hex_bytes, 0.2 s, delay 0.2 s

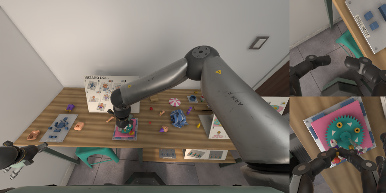R -131 567 293, -14 97 17, 36 -11 93, 0, tips 0 -10 144, 23 78 145, 0 6 147, -23 77 145. L -595 605 141, -36 89 26, 58 -1 82, 20, tips 0 20 129, 23 -103 129, 0 -18 130, -23 -103 129. Base. Head 0 46. Camera 677, 0 72 69, 100 0 0

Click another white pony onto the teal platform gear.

800800800800800800FFF80078C8278008008008008B484D800800800800800800800800800D62800800800800800800800800800800800800800800800800800
